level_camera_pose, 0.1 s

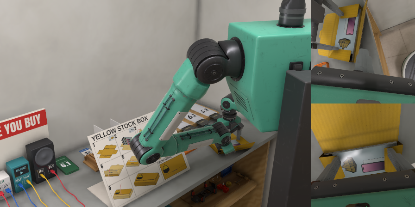R 360 899 1607, 3 100 0, 93 -3 36, 109. L 337 871 1468, 35 73 58, 30 50 -81, 0. Base. Camera 926, 0 40 92, 100 1 0
R590725652503600500593497536109 L584718617535573558530550419000 B500500500

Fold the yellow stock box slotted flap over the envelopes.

R590726651502600500593498537110 L584718617535573559530550419000
